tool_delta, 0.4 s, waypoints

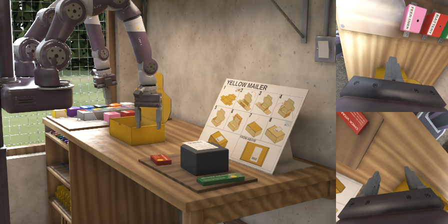R -74 363 1764, 0 100 1, -98 0 21, 67. L -274 334 2168, 12 99 9, 87 -15 48, 0. Base. Camera 1316, 0 17 98, 100 0 0

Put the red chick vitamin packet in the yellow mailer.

R647422524501501445500 L500500500500500500500
